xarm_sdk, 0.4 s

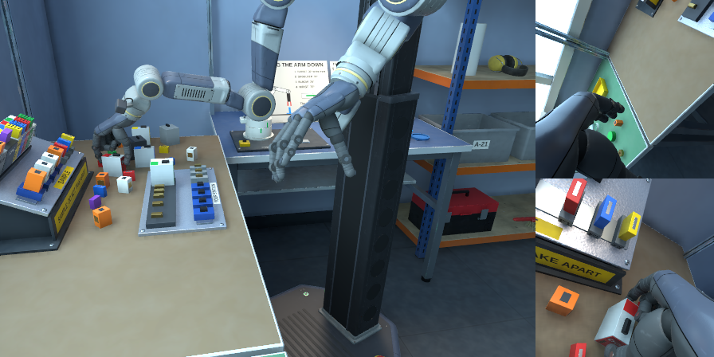R 504 -344 846, 0 1 -100, 74 -67 -1, 37, tips 15 10 124, 15 82 125, 6 44 74, -10 40 66, -21 39 60. L 341 280 1004, 15 36 -92, -92 38 0, 96, tips 15 12 123, 21 -106 124, 4 -106 125, -13 -107 122, -28 -104 102. Base. Camera 727 716 1244, -52 -75 -40, -83 56 3
right.set_servo_cartesian([504.4, -343.7, 845.5, -179.7, -0.3, 47.8])
right.set_gripper_position(330)
right.move_thumb(14.7, 10.5, 124.2)
right.move_index(14.8, 81.9, 125.1)
right.move_middle(6.5, 43.6, 74.3)
right.move_ring(-9.8, 40.4, 66.0)
right.move_little(-21.4, 38.8, 59.8)
left.set_servo_cartesian([341.2, 279.6, 1003.5, -179.9, 23.0, -112.6])
left.set_gripper_position(850)
left.move_thumb(15.0, 12.0, 123.1)
left.move_index(21.1, -105.7, 124.2)
left.move_middle(4.0, -106.2, 125.3)
left.move_ring(-12.5, -106.9, 121.5)
left.move_little(-28.1, -104.4, 102.2)
base.move(0.0, 0.0, 0.0)

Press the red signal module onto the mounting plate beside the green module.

right.set_servo_cartesian([504.8, -343.5, 842.4, -179.8, -0.4, 47.8])
right.set_gripper_position(152)
right.move_thumb(16.0, 33.3, 121.2)
right.move_index(16.6, 58.3, 121.7)
right.move_middle(6.5, 43.6, 71.8)
right.move_ring(-9.8, 40.4, 64.0)
right.move_little(-20.9, 38.8, 57.3)
